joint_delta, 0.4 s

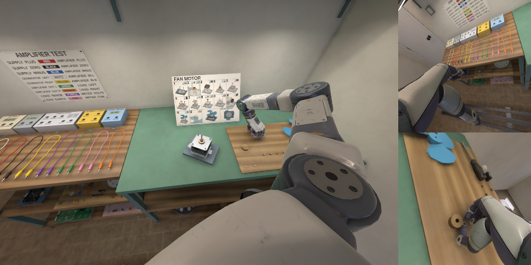R joints 82 70 -119 65 91 -91 161, 360 -642 4, 0 0 -100, -97 -23 0, 9, tips 17 30 106, 18 64 107, 6 44 74, -10 41 66, -22 39 60. L joints 92 96 -53 126 94 -90 31, 380 400 386, 0 0 -100, -100 0 0, 96, tips 15 12 123, 21 -106 124, 4 -106 125, -13 -107 122, -28 -104 102. Torso joints 700. Base. Camera 114 -47 611, 55 -40 -73, -59 -81 0

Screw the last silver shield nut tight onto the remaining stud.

R497498500497501502499494t500505500i500496501m500500500r500500500l500500500 L500499500500499499501500 B500500500
